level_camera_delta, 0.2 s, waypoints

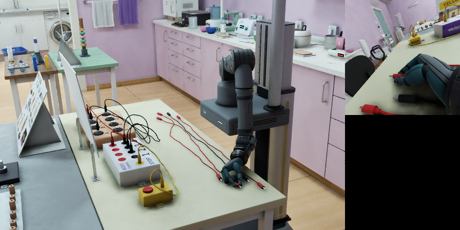R 191 688 1192, 20 40 -89, -98 0 -22, 2, tips 14 28 105, 13 49 107, 5 37 62. Base. Camera 1456, -1 34 94, 100 4 0

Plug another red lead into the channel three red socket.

R500501500500500500498t500516494i503482493m501500497 B500500500
